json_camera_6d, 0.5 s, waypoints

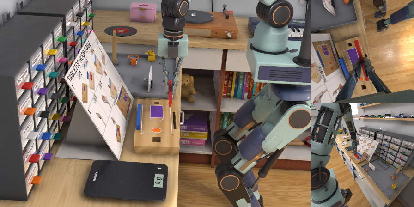R 51 -54 1602, -3 89 46, 100 4 1, 11. Base. Camera 795, 4 -89 -45
{"arm": {"position": [0.051, -0.054, 1.602], "rotation": [0.010, -0.457, 0.889, 0.999, 0.035, 0.007], "gripper": 0.011}, "base": [0.000, 0.000, 0.000]}

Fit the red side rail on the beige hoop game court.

{"arm": {"position": [0.066, 0.007, 1.566], "rotation": [0.001, -0.449, 0.894, 0.999, 0.037, 0.018], "gripper": 0.000}, "base": [0.000, 0.000, 0.000]}
